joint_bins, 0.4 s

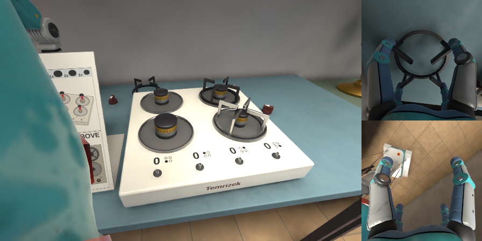R joints 91 103 -77 134 -70 86 -11, 304 -368 347, 1 1 -100, -49 -87 -1, 126, tips 0 -73 123, 72 0 123, 0 72 123, -72 0 123. L joints -4 97 -59 65 -41 42 -117, 136 774 49, 0 0 -100, 45 -89 0, 123, tips 0 68 123, 68 0 123, 0 -68 123, -68 0 123. Torso joints 533. Base. Head 52 38. Camera 129 68 340, 49 62 -61, 78 -62 0

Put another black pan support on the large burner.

128 128 128 128 128 128 127 255 128 128 128 128 128 128 128 128 128 128 128 128 123 154 131 156 134 126 136 219 128 130 129 130 128 129 127 126 129 126 129 130 128 128 128 128 128 128
